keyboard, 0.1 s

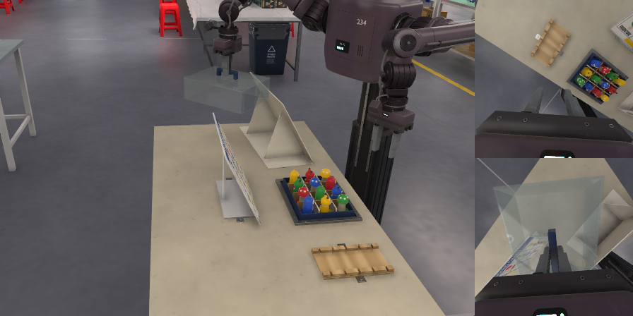R -22 460 1560, 0 100 1, 54 0 84, 14. L 410 527 1095, 1 100 0, -61 1 79, 43. Base. Camera 840, 1 46 89, 100 -3 0

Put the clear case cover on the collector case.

R> d22 r2 s18 e3 x13
